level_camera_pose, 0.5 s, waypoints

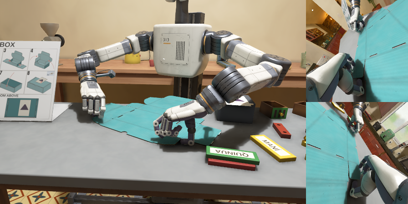R -197 285 680, -1 97 -24, 53 -19 -83, 29, tips 16 17 107, 16 77 107, 6 44 75, -10 40 66, -21 39 59. L 54 285 516, -22 97 -10, 96 20 -18, 29, tips 16 -16 107, 16 -77 107, 6 -43 75, -10 -40 67, -22 -39 60. Base. Camera 287, 0 31 95, 100 -1 0
R451571420499597476553481417029t500500500i500500500m500500500r500500500l500500500 L514571379478597490596520482029t500500500i500500500m500500500r500500500l500500500 B500500500

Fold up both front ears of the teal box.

R450571419500597474558479421029t500499499r500500501 L513571378476596489595521477029r500499500l500500499
